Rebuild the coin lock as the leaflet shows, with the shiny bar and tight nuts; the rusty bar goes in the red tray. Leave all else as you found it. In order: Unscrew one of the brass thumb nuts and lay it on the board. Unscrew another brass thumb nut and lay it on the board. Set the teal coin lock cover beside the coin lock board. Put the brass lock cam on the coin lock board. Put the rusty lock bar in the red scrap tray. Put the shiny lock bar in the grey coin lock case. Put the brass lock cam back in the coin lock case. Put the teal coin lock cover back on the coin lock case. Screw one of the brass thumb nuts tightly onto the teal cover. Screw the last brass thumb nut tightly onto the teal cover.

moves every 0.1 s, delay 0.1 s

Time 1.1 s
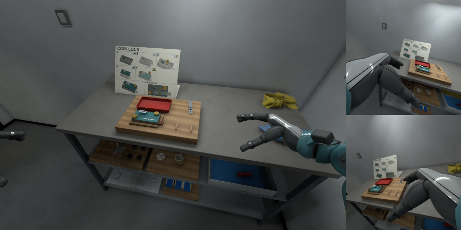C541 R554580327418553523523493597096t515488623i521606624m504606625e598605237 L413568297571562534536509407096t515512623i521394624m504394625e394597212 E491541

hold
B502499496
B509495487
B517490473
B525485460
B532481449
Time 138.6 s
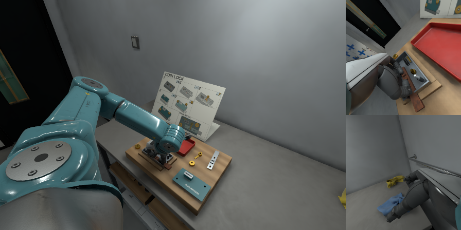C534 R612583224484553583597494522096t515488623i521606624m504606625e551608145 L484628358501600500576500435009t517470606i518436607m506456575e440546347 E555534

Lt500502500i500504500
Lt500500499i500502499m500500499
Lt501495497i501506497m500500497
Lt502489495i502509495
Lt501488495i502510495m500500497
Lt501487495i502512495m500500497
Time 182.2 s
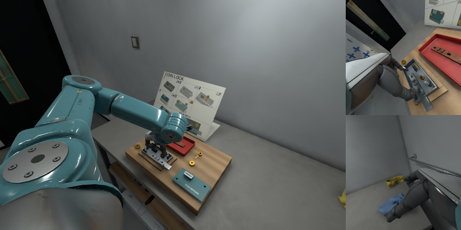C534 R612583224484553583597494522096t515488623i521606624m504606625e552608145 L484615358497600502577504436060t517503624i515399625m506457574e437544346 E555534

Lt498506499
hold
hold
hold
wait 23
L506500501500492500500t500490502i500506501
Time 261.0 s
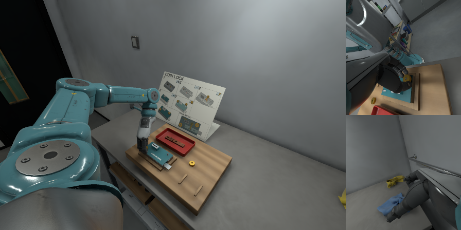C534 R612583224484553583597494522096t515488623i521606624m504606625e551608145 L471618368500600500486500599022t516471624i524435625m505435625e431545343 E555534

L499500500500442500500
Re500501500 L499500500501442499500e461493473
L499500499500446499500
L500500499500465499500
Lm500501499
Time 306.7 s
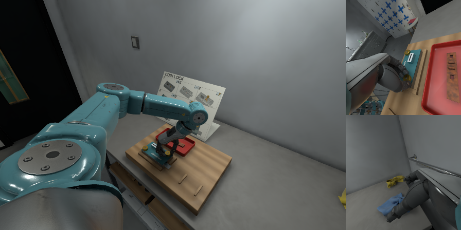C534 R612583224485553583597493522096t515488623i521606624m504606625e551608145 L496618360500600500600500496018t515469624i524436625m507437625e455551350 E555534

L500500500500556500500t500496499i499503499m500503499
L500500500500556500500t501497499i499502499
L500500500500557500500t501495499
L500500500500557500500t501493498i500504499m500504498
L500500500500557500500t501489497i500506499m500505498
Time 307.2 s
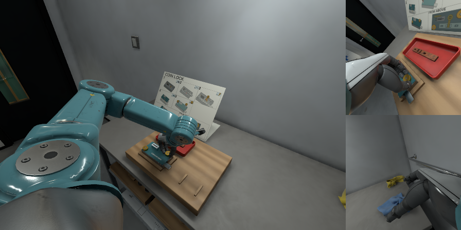C534 R613583224484553583597494522096t515488623i521606624m504606625e551608145 L496619360500600500548500412018t516470624i523436625m507437625e440548347 E555534

L500500500500557500500t501486496i499507498m500507497
L500500500500557499500t501487496
L500500500500557499500t501488496i499506498m499506497
L500500500500556500500e461487471
L500500500500541500500
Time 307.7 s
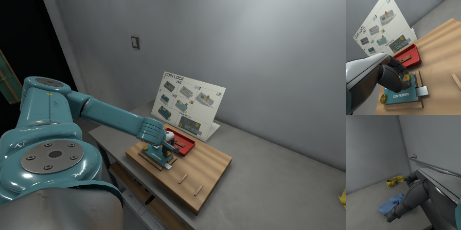C534 R612583224484553583597494522096t515488623i521606624m504606625e552608145 L496619360499600500450499414017t516469624i524436625m506437625e417541333 E555534

L500499500500519499500t500486496i499507498m500507498
Lt501484495i499509497m500508497
hold
Lt500484495
Lt500485495i498508498
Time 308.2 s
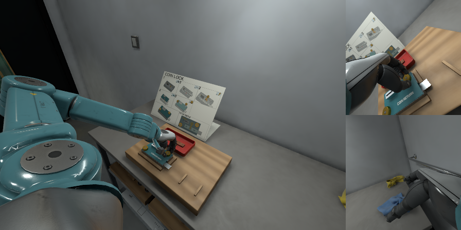C534 R612583223484553583597494522096t515488623i521606624m504606625e552608145 L496618360500600500436500423016t516468624i524437625m506438625e414540331 E555534

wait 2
L501499499t500486496m500507497
Lt500487496i499507498
hold
Lt500488497m500506498
Lt500489497i499506498
Lt500492498i499504499m500504499
L500499500500499500500t500498500i500501500m500501500
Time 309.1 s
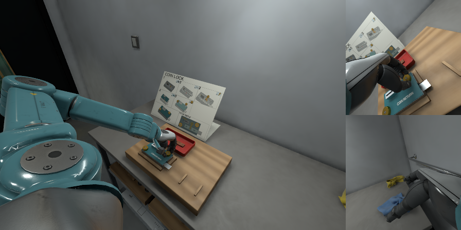C534 R612583223485553583597494522096t515488623i521606624m504606625e552608145 L496618360500600500436500423017t515469624i524436625m506437625e414540331 E555534

L500499500500495500500t500501500i500499500m500499500
L500498499500487500500t500501500i500499500
L500499499500476500500t500501499i500498499m500498499
L500500500500462500500t500502500i500497500m500498500
L501500500500452500500t500503500i500496500m500497499
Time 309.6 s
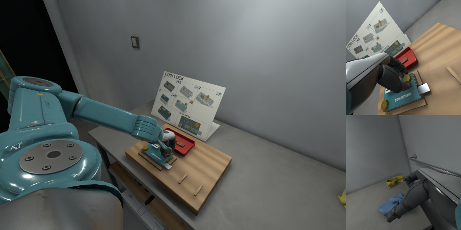C534 R612583223485553583597493522096t515488623i521606624m504606625e552608145 L496618359500600500466500406022t515471624i524433625m506434625e419542335 E555534

L501500500500448500500
L501500500500447501500i500499500m500498500
L500500501500447501500t500502500e549511522
L500500500500447501500
L500500500500447501500
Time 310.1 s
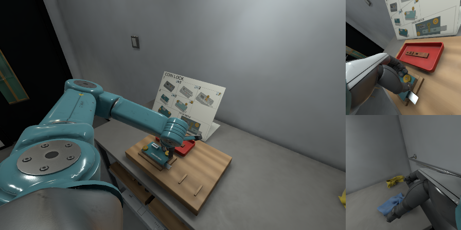C534 R612583223485553583597493522096t515488623i521606624m504606625e552608145 L496618360501600500557499418028t515474624i524431625m506431625e441548347 E555534

L501500500499447501500m501500500
L501500501499447501500e530504506
L500501501500447501500
L500500500500447501500
L500500500500448500500
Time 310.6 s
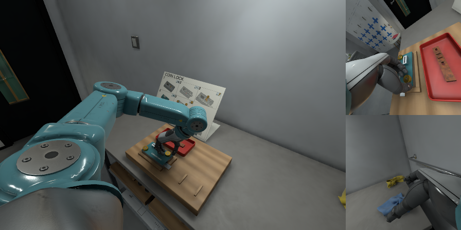C534 R613583224485553583597493522096t515488623i521606624m504606625e551608145 L496618360500600500600500500028t515475624i524431625m507432625e455551350 E555534

L500500501500448500500
L499500501500448500500
L499500501500448500500
L499500501500448500500
L499500501500447500500
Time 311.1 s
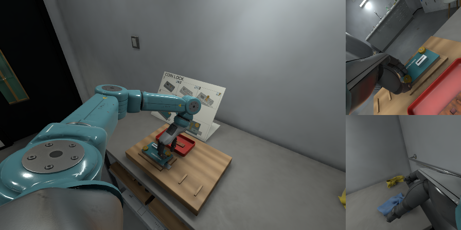C534 R612583224484553583597494522096t515488623i521606624m504606625e551608145 L496618360500600500558500582028t515475624i524431625m507432625e453552350 E555534

L499500500500447500500
L499500500500448500500
L499500500500448500500
L499500500500448499500
L499500500501448499500
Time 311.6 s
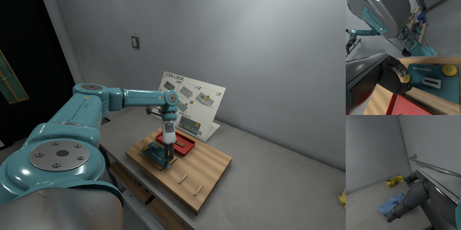C534 R612583224484553583597494522096t515488623i521606624m504606625e551608145 L496618360500600500466500594028t515475624i524431625m507432625e438549346 E555534

L499500499500448500500
L499501499500454499500
L499501499500473499500
L499500499500491499500
hold
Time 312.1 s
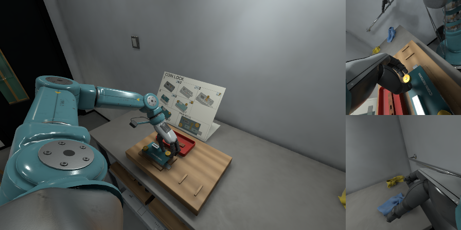C534 R613583224485553583597493522096t515488623i521606624m504606625e551608145 L496618360500600500417500556028t515475624i524431625m507432625e425542339 E555534

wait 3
L500501500
hold
L500501500
hold
hold
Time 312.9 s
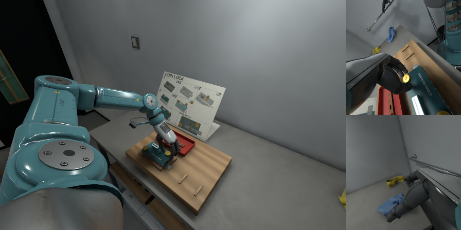C534 R612583224484553583597494522096t515488623i521606624m504606625e551608145 L496619360500600500418500557028t515475624i524431625m507432625e425542339 E555534

Li500501500m500501500
Lt500496500i500505500m500505500
L500500500500501500500
L500500500500503500500i500504500
L500500500500511500500t501500500i500501500m500501500
L500500500500521500500t501494499i499503499m499503499
L500500501500535500500t501491498i499505499m499505498
